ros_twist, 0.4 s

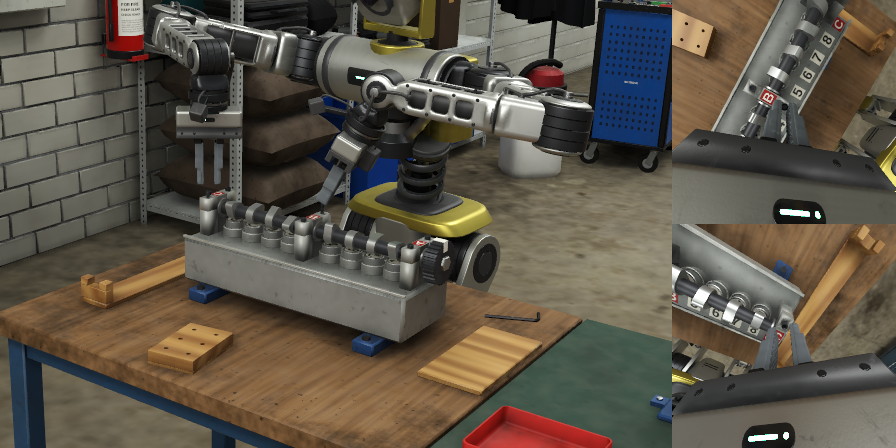R 445 -83 205, 0 0 -100, 76 -65 0, 18. L 363 119 201, 18 -39 -90, -91 -42 0, 9. Base. Camera 1694 1295 738, -72 -62 -31, -66 75 4

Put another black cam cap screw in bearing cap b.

right_twist: {linear: {x: 0.000, y: 0.000, z: 0.000}, angular: {x: 0.00, y: 0.00, z: 0.00}}
right_gripper: {position: 0.018}
left_twist: {linear: {x: 0.000, y: 0.000, z: -0.037}, angular: {x: 0.00, y: 0.00, z: 0.00}}
left_gripper: {position: 0.000}
cmd_vel: {linear: {x: 0.000, y: 0.000}, angular: {z: 0.000}}
